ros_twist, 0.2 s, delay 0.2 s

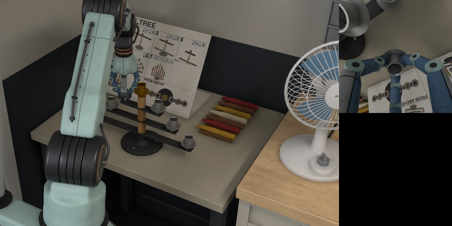R 511 227 107, 1 1 -100, 87 50 1, 20, tips 0 -19 146, 16 10 146, -14 8 145. Base. Camera -771 -627 1039, 74 39 -55, 48 -88 2

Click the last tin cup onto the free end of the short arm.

twist: {linear: {x: -0.116, y: -0.073, z: 0.173}, angular: {x: 0.00, y: 0.00, z: 0.00}}
gripper: {position: 0.005}
thumb: {thumb_x: 0.000, thumb_y: 0.010, thumb_z: -0.010}
index: {index_x: -0.015, index_y: -0.005, index_z: -0.015}
middle: {middle_x: 0.015, middle_y: -0.010, middle_z: -0.010}
cmd_vel: {linear: {x: 0.000, y: 0.000}, angular: {z: 0.00}}
